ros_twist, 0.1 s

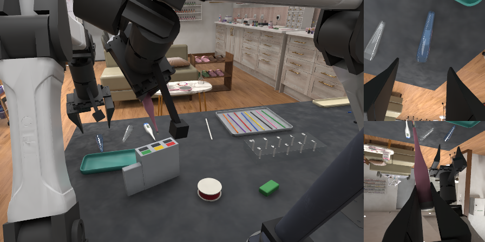R 277 134 213, 83 13 -55, -30 92 -24, 18. L 496 263 58, 31 1 -95, -8 100 -2, 72. Camera -164 184 367, 87 -24 -43, -28 -96 -3

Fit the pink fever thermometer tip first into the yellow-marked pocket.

right_twist: {linear: {x: 0.000, y: 0.000, z: 0.000}, angular: {x: 0.00, y: 0.00, z: 0.00}}
right_gripper: {position: 0.014}
left_twist: {linear: {x: -0.031, y: 0.002, z: 0.142}, angular: {x: 0.00, y: 0.00, z: 0.00}}
left_gripper: {position: 0.075}
